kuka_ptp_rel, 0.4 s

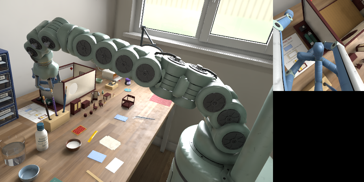R joints -18 26 5 1 149 -27 8, 766 -40 112, 34 -43 -83, -94 -10 -33, 104, tips 0 -100 191, 0 0 192, -21 -28 140, 23 -32 116, -9 -3 192. Torso joints 10. Camera 116 545 523, 33 -85 -42, -90 -41 13

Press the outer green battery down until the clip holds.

PTP_REL {A1 -7.74, A2 -5.28, A3 7.23, A4 5.04, A5 -4.21, A6 3.50, A7 0.80}
GRIP(121.7)
SET_thumb({thumb_x 0.0, thumb_y 30.2, thumb_z 0.3})
SET_index({index_x 68.1, index_y -22.4, index_z -0.4})
SET_middle({middle_x 62.8, middle_y 85.0, middle_z 52.8})
SET_ring({ring_x -63.8, ring_y 88.1, ring_z 74.5})
SET_little({little_x -60.6, little_y -19.7, little_z 0.8})
